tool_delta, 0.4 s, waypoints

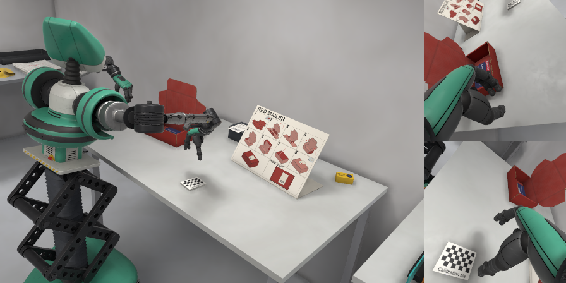R -36 720 1446, 0 100 2, -53 -2 85, 94, tips 15 -8 124, 23 101 126, 7 101 125, -10 40 66, -22 39 60. L -441 679 1935, -1 100 -1, -88 0 48, 26, tips 15 -26 124, 24 -67 125, 6 -67 126, -10 -40 66, -21 -39 60. Base. Camera 858, 3 42 91, 100 -6 0

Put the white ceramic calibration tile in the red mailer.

R511458543501501489501m500500500r500500500l500500500 L500500500500500500499t500500500i500501500m500500500r500500500l499500499
